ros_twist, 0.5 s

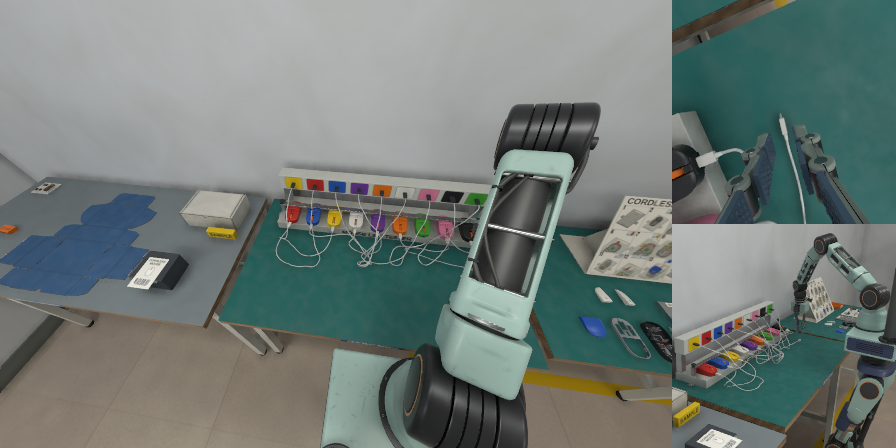R 494 -296 82, -2 -16 -99, -99 12 0, 23. Base. Camera -3 146 770, 64 9 -76, 14 -99 0

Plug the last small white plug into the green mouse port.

twist: {linear: {x: -0.013, y: -0.011, z: -0.035}, angular: {x: 0.00, y: 0.00, z: -0.02}}
gripper: {position: 0.009}
cmd_vel: {linear: {x: 0.000, y: 0.000}, angular: {z: 0.000}}
